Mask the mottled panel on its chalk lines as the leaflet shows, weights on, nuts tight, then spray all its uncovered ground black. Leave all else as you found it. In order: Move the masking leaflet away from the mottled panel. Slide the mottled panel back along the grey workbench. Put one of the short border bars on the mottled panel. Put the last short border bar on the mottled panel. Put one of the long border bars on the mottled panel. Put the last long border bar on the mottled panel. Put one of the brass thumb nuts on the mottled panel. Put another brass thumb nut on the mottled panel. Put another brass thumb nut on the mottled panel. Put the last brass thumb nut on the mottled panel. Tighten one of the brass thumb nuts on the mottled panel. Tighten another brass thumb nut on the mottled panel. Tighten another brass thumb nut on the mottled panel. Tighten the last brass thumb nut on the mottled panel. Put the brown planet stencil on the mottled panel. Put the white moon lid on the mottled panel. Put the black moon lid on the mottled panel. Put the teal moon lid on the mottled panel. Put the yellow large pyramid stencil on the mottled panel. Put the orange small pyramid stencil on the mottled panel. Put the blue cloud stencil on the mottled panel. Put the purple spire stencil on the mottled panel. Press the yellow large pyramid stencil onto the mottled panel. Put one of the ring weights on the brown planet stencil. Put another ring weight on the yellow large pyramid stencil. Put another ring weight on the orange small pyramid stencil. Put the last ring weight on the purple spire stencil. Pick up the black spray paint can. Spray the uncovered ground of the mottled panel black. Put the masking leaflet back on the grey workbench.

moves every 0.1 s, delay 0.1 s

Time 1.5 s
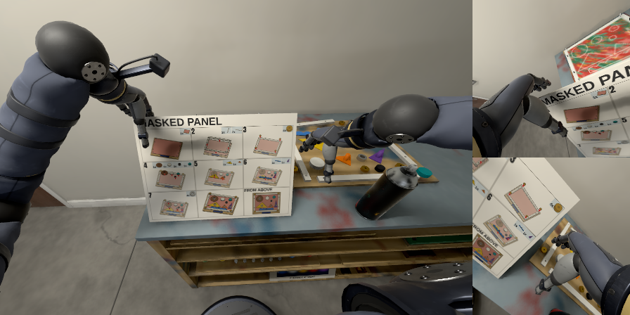C544 R551583333500600500474500597096t515488623i521606624m504606625r487607622l472604602e625520266 L440563343500600500526500403096t515512623i521394624m504394625r487393622l472396602e393565285 E485544

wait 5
R500499500 L500499500
R500496500e500496500 L500496500e500496500
R500489500e500489500 L500490500e500490500
R500483500e500483500 L500483499e500483500
R500477499e500479499 L500477499e500478501
R500474499e500477498 L500474500e501476501
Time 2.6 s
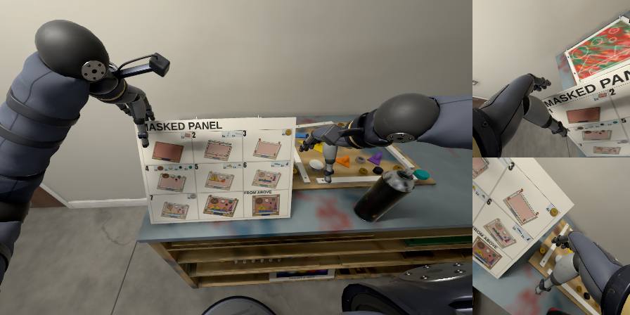C544 R551583333500600500474500597096t515488623i521606624m504606625r487607622l472604602e625520266 L440563343500600500526500403096t515512623i521394624m504394625r487393622l472396602e393565285 E485544

R500475500e500477499 L500475500e501477501
R500477500e500478500 L500477500e500478500
R500479500e500479500 L500479500e500478500
R500480500e500480500 L500480500e500480500
R500481500e500480501 L499481500e500481500
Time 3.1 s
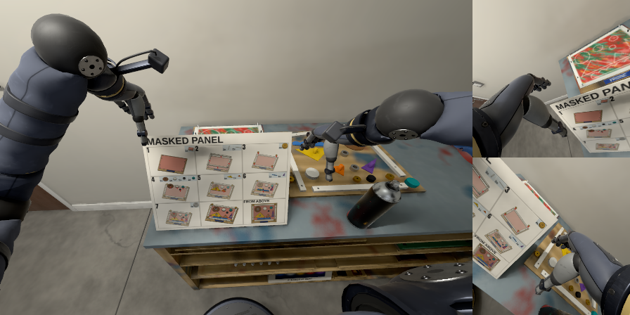C544 R551581333500600500474500597096t515488623i521606624m504606625r487607622l472604602e625519266 L440562343500600500526500403096t515512623i521394624m504394625r487393622l472396602e393564286 E485544

R500479500e500479500 L500479500e500479500
R500479500e500479500 L500479500e500479500
R500479500e500479500 L500479500e500479500
R500481499e500480501 L500480499e499480499
R499485499e501481502 L500484499e498482498
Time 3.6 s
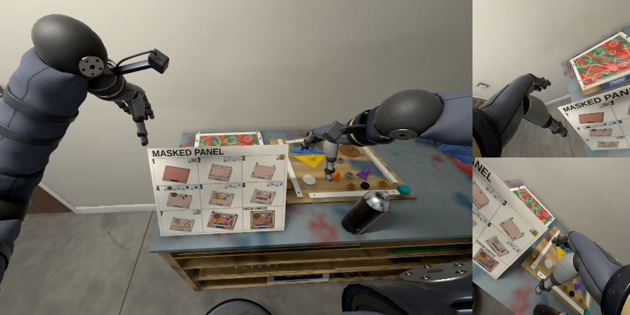C544 R551581333500600500474500597096t515488623i521606624m504606625r487607622l472604602e625519266 L440562343500600500526500403096t515512623i521394624m504394625r487393622l472396602e393564286 E485544

R499491500e500488502 L500491500e500489497
hold
hold
hold
hold
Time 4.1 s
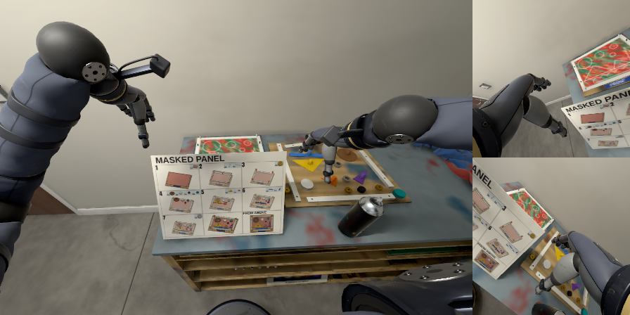C544 R551583333500600500474500597096t515488623i521606624m504606625r487607622l472604602e625520266 L440563343500600500526500403096t515512623i521394624m504394625r487393622l472396602e393565285 E485544

hold
hold
hold
hold
hold
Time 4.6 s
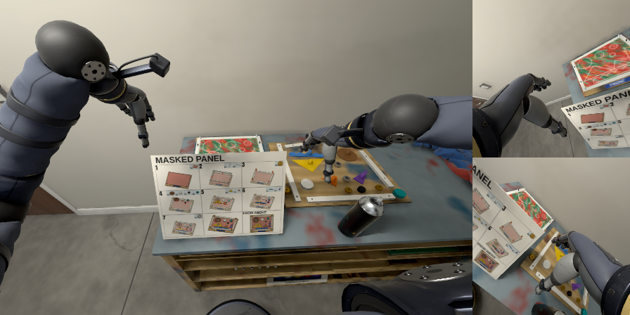C544 R551583333500600500474500597096t515488623i521606624m504606625r487607622l472604602e625520266 L440563343500600500526500403096t515512623i521394624m504394625r487393622l472396602e393565286 E485544

hold
hold
hold
hold
hold
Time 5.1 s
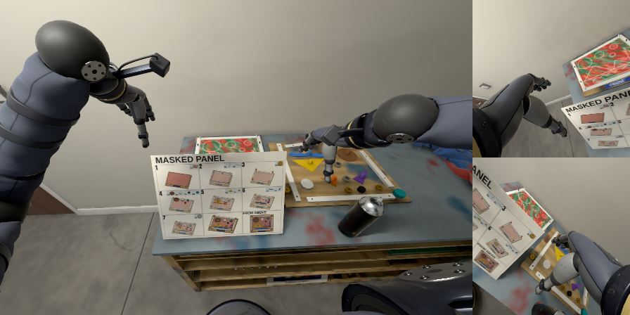C544 R551583333500600500474500597096t515488623i521606624m504606625r487607622l472604602e625520266 L440563343500600500526500403096t515512623i521394624m504394625r487393622l472396602e393565286 E485544

hold
hold
hold
hold
hold
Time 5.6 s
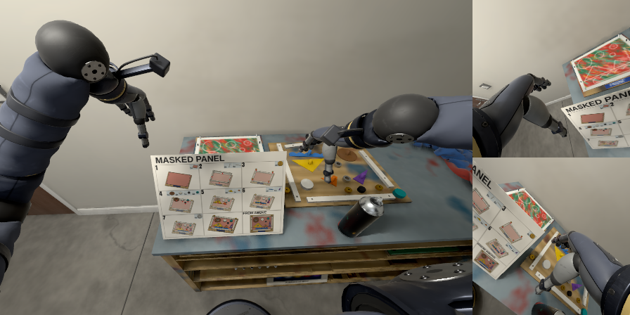C544 R551583333500600500474500597096t515488623i521606624m504606625r487607622l472604602e625520266 L440563343500600500526500403096t515512623i521394624m504394625r487393622l472396602e393565286 E485544

hold
hold
hold
hold
hold
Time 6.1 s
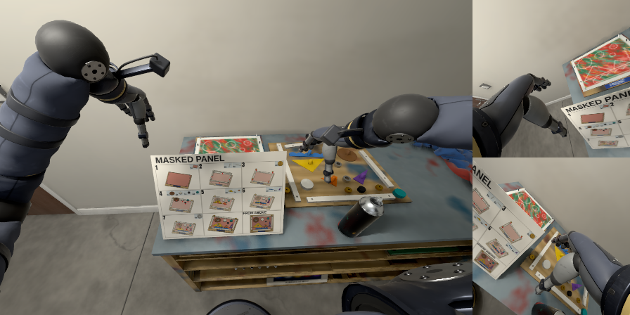C544 R551583333500600500474500597096t515488623i521606624m504606625r487607622l472604602e625520266 L440563343500600500526500403096t515512623i521394624m504394625r487393622l472396602e393565285 E485544

hold
hold
hold
hold
hold
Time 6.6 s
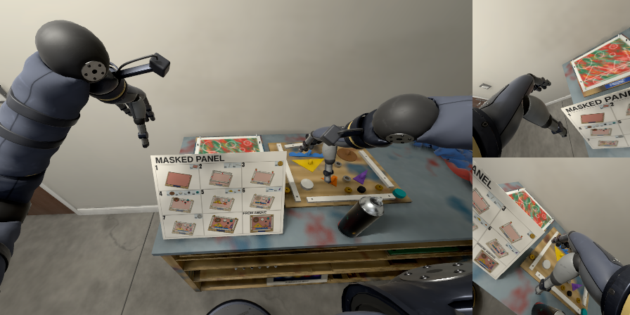C544 R551583333500600500474500597096t515488623i521606624m504606625r487607622l472604602e625520266 L440563343500600500526500403096t515512623i521394624m504394625r487393622l472396602e393565285 E485544

hold
hold
hold
hold
hold
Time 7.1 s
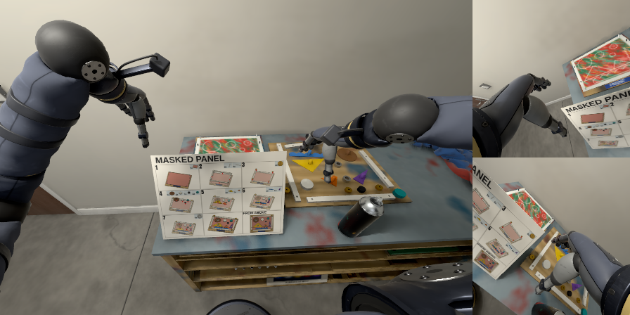C544 R551583333500600500474500597096t515488623i521606624m504606625r487607622l472604602e625520266 L440563343500600500526500403096t515512623i521394624m504394625r487393622l472396602e393565285 E485544

hold
hold
hold
hold
hold
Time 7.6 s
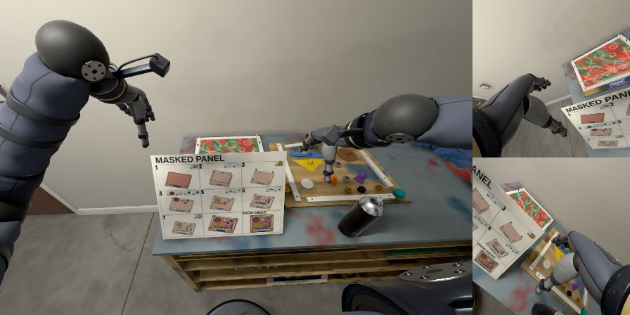C544 R551583333500600500474500597096t515488623i521606624m504606625r487607622l472604602e625520266 L440563343500600500526500403096t515512623i521394624m504394625r487393622l472396602e393565285 E485544

hold
hold
hold
hold
hold
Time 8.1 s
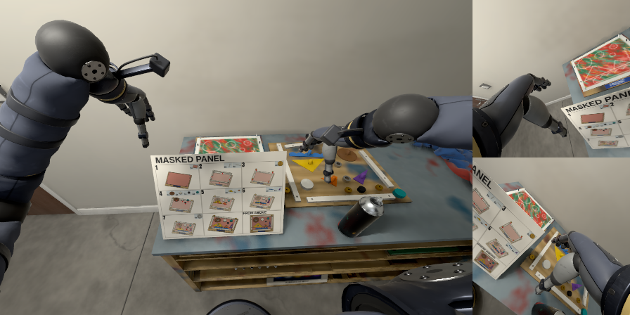C544 R551583333500600500474500597096t515488623i521606624m504606625r487607622l472604602e625520266 L440563343500600500526500403096t515512623i521394624m504394625r487393622l472396602e393565285 E485544

hold
hold
hold
hold
hold
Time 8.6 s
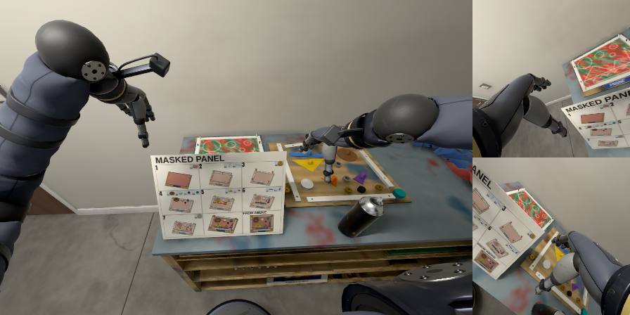C544 R551583333500600500474500597096t515488623i521606624m504606625r487607622l472604602e625520266 L440563343500600500526500403096t515512623i521394624m504394625r487393622l472396602e393565285 E485544

hold
hold
hold
hold
hold
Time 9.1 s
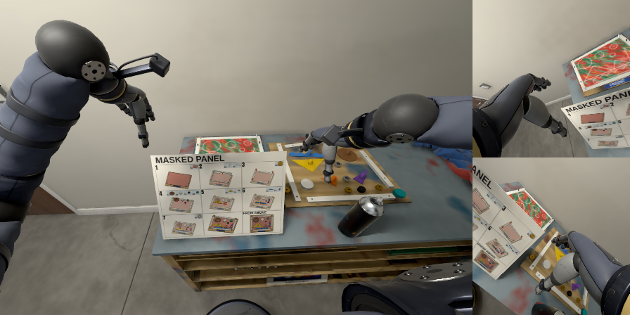C544 R551583333500600500474500597096t515488623i521606624m504606625r487607622l472604602e625520266 L440563343500600500526500403096t515512623i521394624m504394625r487393622l472396602e393565285 E485544

hold
hold
hold
hold
hold
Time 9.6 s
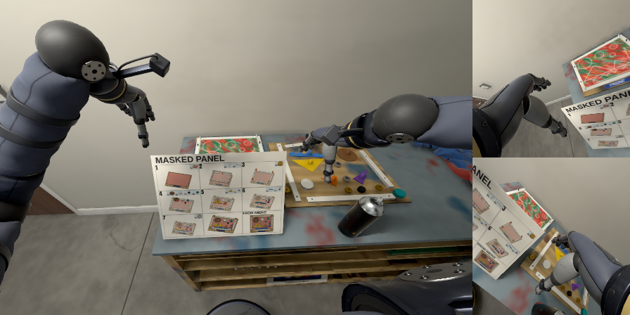C544 R551583333500600500474500597096t515488623i521606624m504606625r487607622l472604602e625520266 L440563343500600500526500403096t515512623i521394624m504394625r487393622l472396602e393565285 E485544

hold
hold
hold
hold
Lr500504501
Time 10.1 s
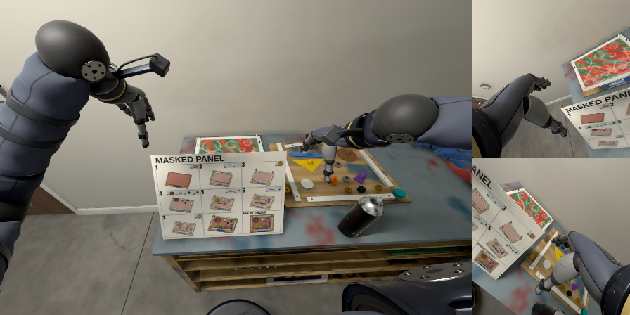C544 R551583333500600500474500597096t515488623i521606624m504606625r487607622l472604602e625520266 L440563343500600500526500403096t515512623i521394624m504394625r487393622l472396602e393565285 E485544

Li501500500m501500500r500524499l501512505
Li502500500m502500500r501558481l505543504
Li502500500r502559455l507563480
Lr503537450l505550456
Ll503522458
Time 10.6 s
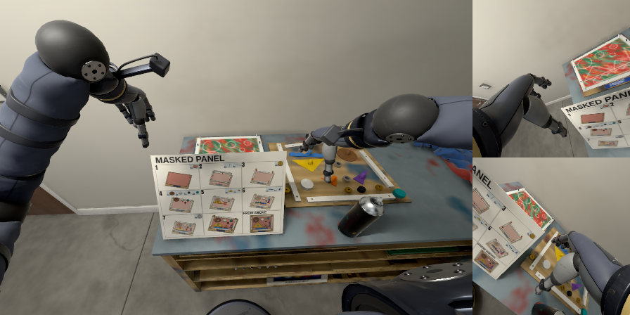C544 R551583333500600500474500597096t515488623i521606624m504606625r487607622l472604602e625520266 L440563343500600500526500403096t515512623i523395624m506394625r488450602l476440605e393565285 E485544

Lr501501489l501502478
Ll500498493
Lr500500498l500499496
Lr500500496l500499497
hold
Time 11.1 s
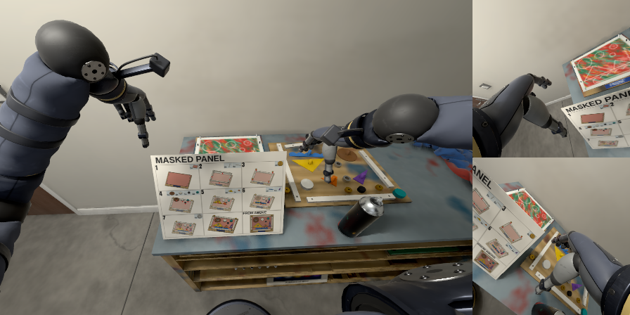C544 R551583333500600500474500597096t515488623i521606624m504606625r487607622l472604602e625520266 L440563343500600500526500403096t515512623i523394624m506394625r490460570l479461561e393565285 E485544

hold
L505496491e495489498
L513490481t500496501i500507501m500504500e490477496
L521484471500501500500t500488501i500515501m500512500e490465496
L530482463499502500500i501514501m500512500e496458498
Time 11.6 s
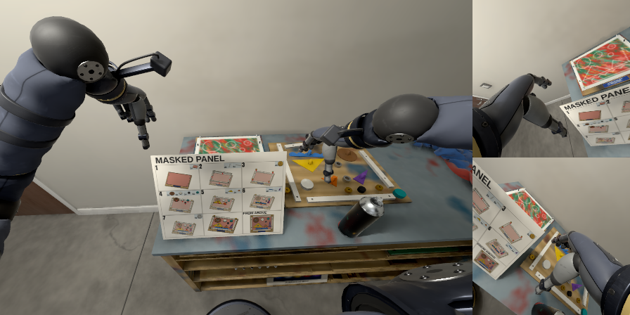C544 R551583333500600500474500597096t515488623i521606624m504606625r487607622l472604602e625520266 L443561339500600500526500403096t515511623i523396625m506395625r490460566l479461560e391560284 E485544

R501500499 L539485464499503500500t500487500i501511500m500512500e504455502
L547492471498504499500t500488500i500511500m500512500e514453505
L551505490497506499500t500487500i500509500m500512500e519459507
L550518509497507499500t500494500i500504500m500505500e524464508
L542528526497507499500t500495500i500502500m500505500e524482511
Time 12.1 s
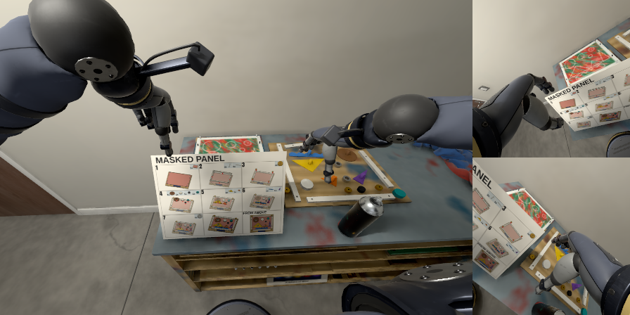C544 R551583333500600500474500597096t515488623i521606624m504606625r487607622l472604602e625520267 L464557325500600498519498402060t515491624i524418626m506415625r490460566l479461560e395537286 E485544

L533533536498506499500t500495500i500504500l500500499e525504516
L526534539498506499500t500498500i500501500l501500500e523516517
L520531538499505499500t500494499i500504499m500503499r500499499l500500499
L514524530500504499500t500501500i500499500m501500500r500499500l500500501
L509516520
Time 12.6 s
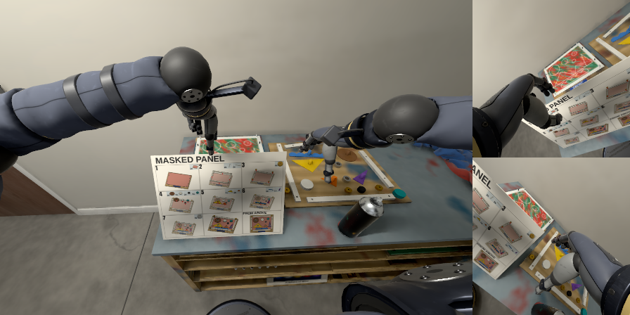C544 R551583333500600500474500597096t515488623i521606624m504606625r487607622l472604602e625520266 L482573342500600493508493401049t515485624i524421625m506420625r490460566l479461559e408537294 E485544

L504508510
L501503503
L500500500500500500500t500501500
L500500500
hold
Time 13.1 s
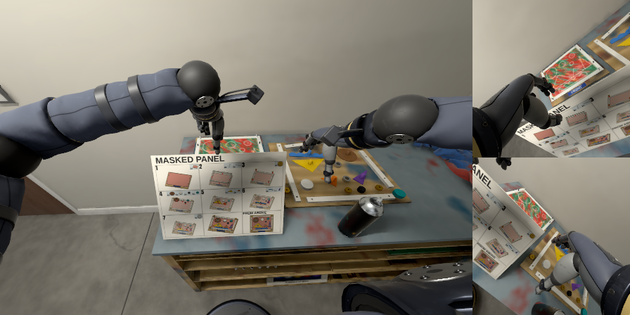C544 R551583333500600500474500597096t515488623i521606624m504606625r487607622l472604602e625520266 L484578347500600493507493400051t515486624i524420626m507420625r490459566l479461560e411540296 E485544

hold
hold
hold
hold
hold
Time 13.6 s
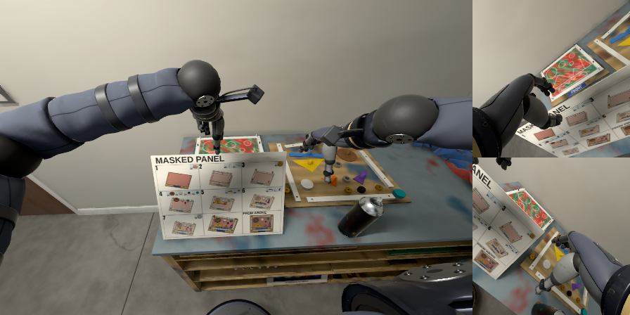C544 R551583333500600500474500597096t515488623i521606624m504606625r487607622l472604602e625520266 L484578347500600493507493400052t515486624i524420626m507420625r490459566l479461560e411540296 E485544

hold
hold
hold
hold
L501510499
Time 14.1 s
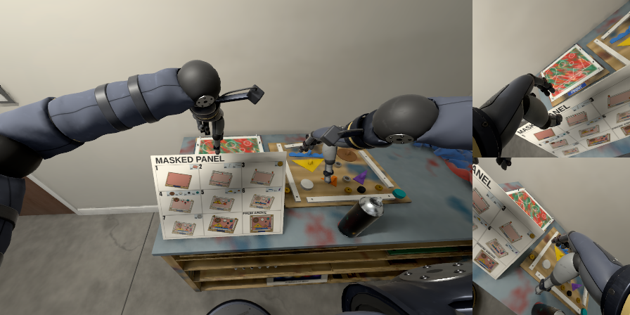C544 R551583333500600500474500597096t515488623i521606624m504606625r487607622l472604602e625520266 L484578347500600493507493400052t515486624i524420626m507420625r490459566l479461560e411540296 E485544

L502521498
L501528498
L500528498t500496500i500504500m500504500
L500524498t500495500i500503500m500503500l500500499
L500516499t500497500i500503500m500503500
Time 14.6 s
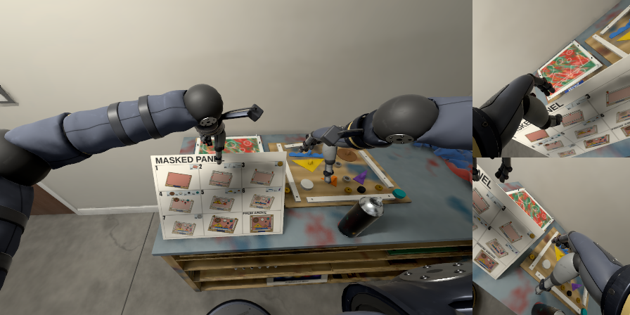C544 R551583333500600500474500597096t515488623i521606624m504606625r487607622l472604602e625520266 L485589346500600493506493400050t515486624i524421626m507421625r490459566l479461560e410546296 E485544

L500508499t500495499i500503499m500503499
Lt499500500i500501500m500501500
Lt500501500
Lt500498500i500503500m500503500
Lt500496500i500505500m500505500
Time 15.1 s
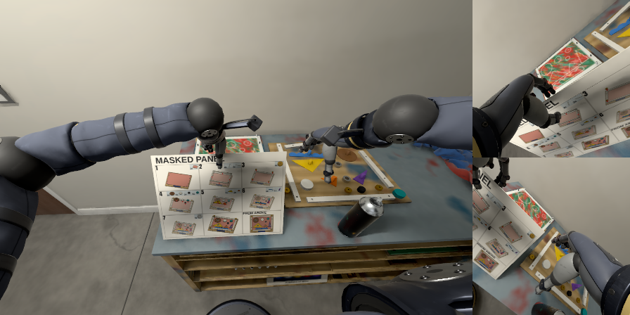C544 R551583333500600500474500597096t515488623i521606624m504606625r487607622l472604602e625520266 L485593346500600493507493400043t515482624i524424626m507424625r490459566l478461559e410549296 E485544

Li500505500
Lt500496500i500505500m500505500
Lt500497500i500505500m500505500
Lt500497500i500505500m500505500
Lt500497500i500505500m500505500
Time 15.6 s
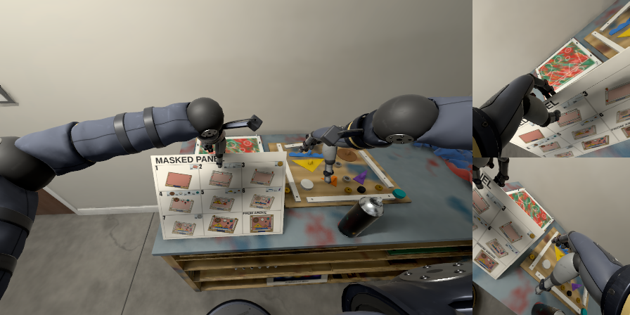C544 R551583333500600500474500597096t515488623i521606624m504606625r487607622l472604602e625520266 L485593346500600493507493400030t515477624i524432625m507431625r490459566l478461559e410549296 E485544

Lt500497500i500505500m500505500
Lt500496500i500505500m500505500
Lt500496500i500505500m500505500
Lt500496500i500506500m500505500
Lt500496500i500506500m500505500
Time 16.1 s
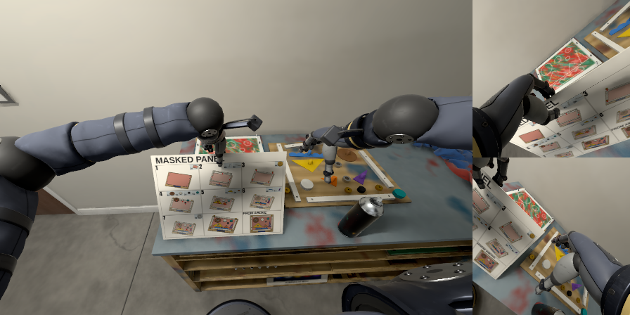C544 R551583333500600500474500597096t515488623i521606624m504606625r487607622l472604602e625520266 L485593346500600493507493400018t515472624i524439626m507439625r490459566l478461559e410549296 E485544

Lt500496500i500506500m500505500
Lt500496500i500506500m500505500
Lt500496500i500505500m500505500
Lt500496500m500504500
Lt500497499i499504498m499501499
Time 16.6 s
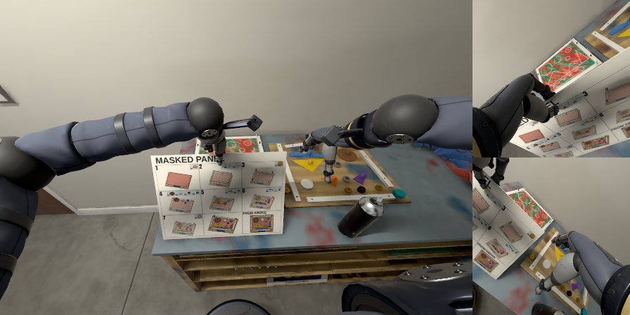C544 R551583333500600500474500597096t515488623i521606624m504606625r487607622l472604602e625520266 L485593346500600493507493400005t515467624i524447626m507447625r490459566l478461559e410549296 E485544

Lt501490497i497509497m499503498r500500498l500500499
L500500499501501500500t502482493i497511495m499506496r500500497l501500497
Lt502481493i497510496m500507496
Lt502480493i497511496m500507497r500500497l501499497
Lr499500497
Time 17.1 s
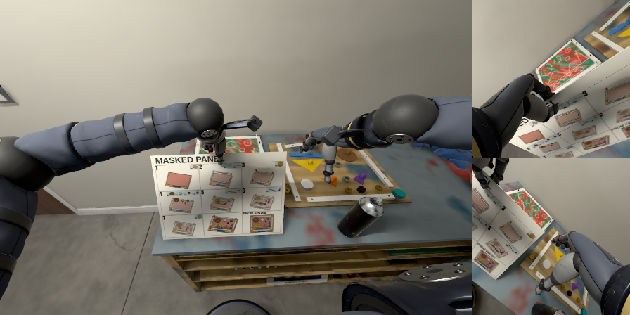C544 R551583333500600500474500597096t515488623i521606624m504606625r487607622l472604602e625520266 L485593346500600493506493400000t515465624i524450625m506450624r490459563l479461557e410549296 E485544

Ll500500498
Li496513495m499505497r500500497l500500498
hold
Lr500499497l500499498
hold
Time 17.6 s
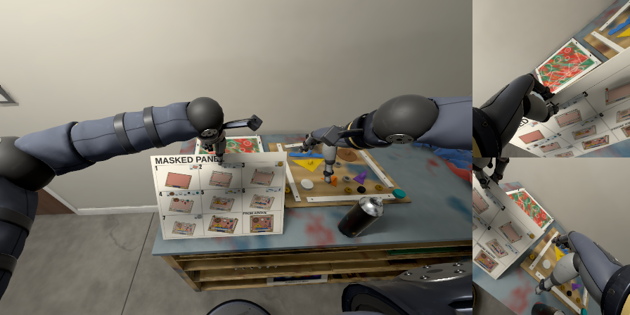C544 R551583333500600500474500597096t515488623i521606624m504606625r487607622l472604602e625520266 L485593346500600493506493400001t515466624i524449626m507451624r490459559l479460554e410549296 E485544

hold
Li497512495r500499498l500499498
hold
L499500499
L499497491502500500500e496496498
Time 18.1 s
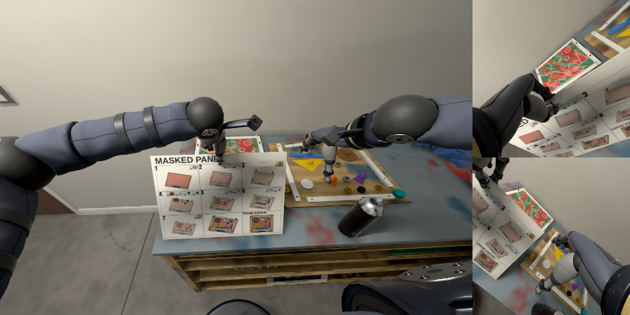C544 R551583333500600500474500597096t515488623i521606624m504606625r487607622l472604602e625520266 L485593346500600492506492400002t515466624i524448626m506452624r490458556l478458551e410549296 E485544

L500492482504500499500e492493496
L500490477505500499500e493492496
L500489475505500500500
L500488475505500500500t503479492i498509496m499503498r499499500
L500487475504500500500
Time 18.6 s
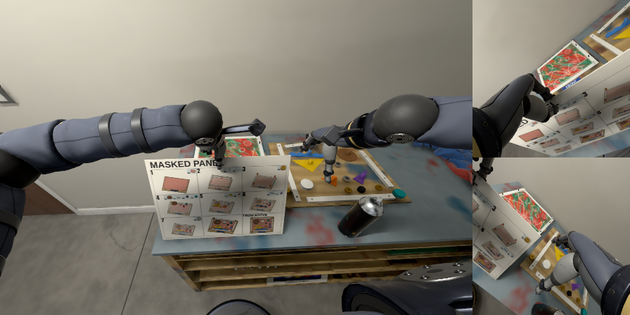C544 R551583333500600500474500597096t515488623i521606624m504606625r487607622l472604602e625520266 L485589337500600497506497400000t515466624i523451625m506452623r490458556l478458551e407545295 E485544

L501485475504500500500
L502480476504500500500t504478492i498506497
L501469480503500500500
L498461486
L486464493501498500500i499504498m500507497
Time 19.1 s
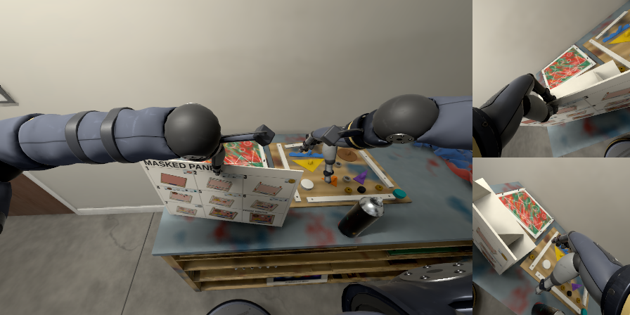C544 R551583333500600500474500597096t515488623i521606624m504606625r487607622l472604602e625520266 L486578325500600504507504400000t514465624i523454624m506450624r489457556l478458551e406539293 E485544

L471473498500496500500e478487485
L460485500500495500500e469494480
L455494500500494500500i499503498m498509495e466502478
L454499499500494500500e466506476
L455500498500494500500e468507474
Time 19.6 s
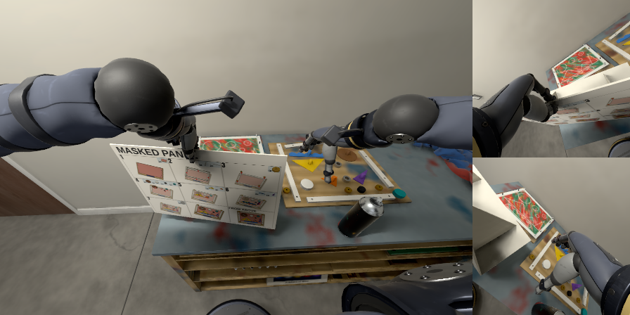C544 R551583333500600500474500597096t515488623i521606624m504606625r487607622l472604602e625520266 L470566323500600504514504401000t514464624i523454624m507449625r489457556l478458551e394534285 E485544

L456499499500494500500e469507472
L456499499500494501500t505480492m500506497e471506471
L456499499500494501500e473506470
L455499499500494500500e475507468
L455499500500492500500e478506469
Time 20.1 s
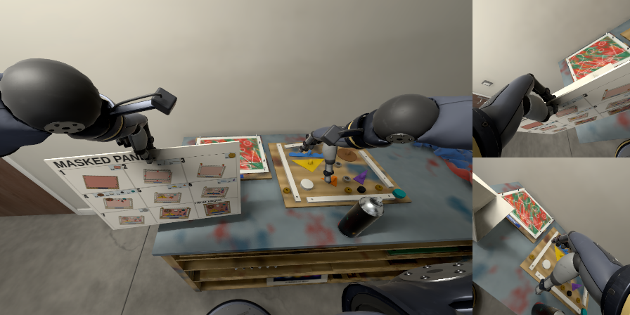C544 R551583333500600500474500597096t515488623i521606624m504606625r487607622l472604602e625520266 L445567322499600504525504403000t514464624i524453625m505450624r489457556l478458551e377538269 E485544

L456499500500490500500
L459499501500487501500
L464499502500484501500
L476499503500482500500
L486499504500481500500
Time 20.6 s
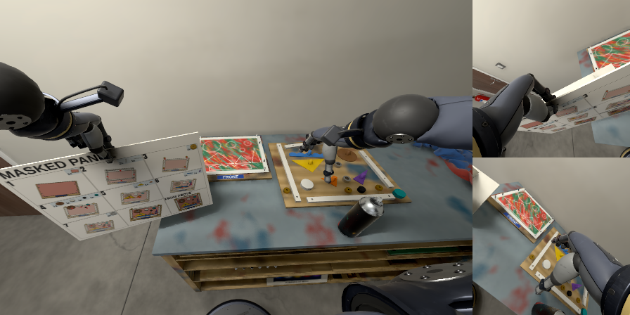C544 R551583333500600500474500597096t515488623i521606624m504606625r487607622l472604602e625520266 L422567323499600504545504411000t514464624i524453625m506450624r489457556l478458551e369541256 E485544

L487499504500483501500e502491503
L482498503500487501500e499489495
L479498500501492500500e496495489
L480499498501496500500e494500487
L488499499
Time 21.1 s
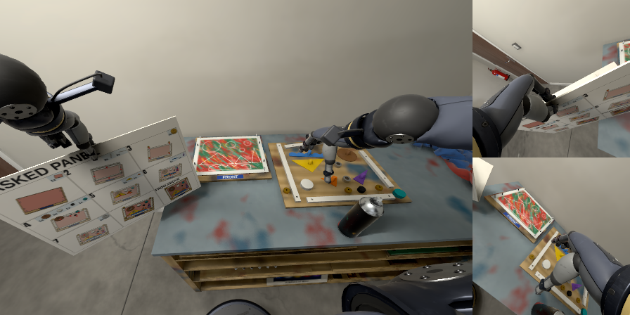C544 R551583333500600500474500597096t515488623i521606624m504606625r487607622l472604602e625520266 L412567324498600503567504426000t515464624i524453625m506450624r489457556l478458551e368539254 E485544

L496499500
hold
hold
hold
Lt505479492m500507496
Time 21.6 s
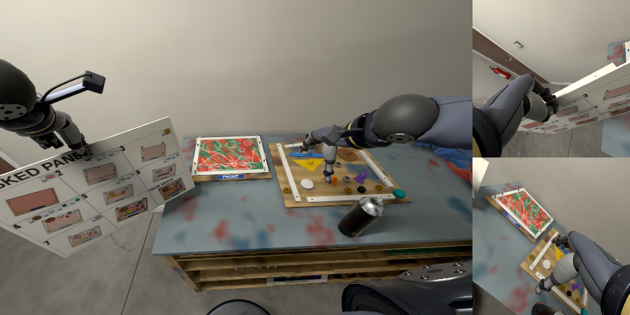C544 R551583333500600500474500597096t515488623i521606624m504606625r487607622l472604602e625520266 L409567324497600503568504427000t515464624i524453625m506450624r489457556l478458551e367539252 E485544

hold
L500498499
L501498499
hold
hold
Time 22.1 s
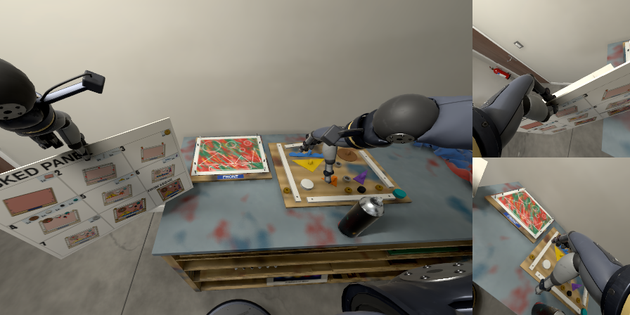C544 R551583333500600500474500597096t515488623i521606624m504606625r487607622l472604602e625520266 L409566324498600503568504427000t515464624i524453625m506450624r489457556l478458551e368539252 E485544

hold
hold
hold
hold
hold
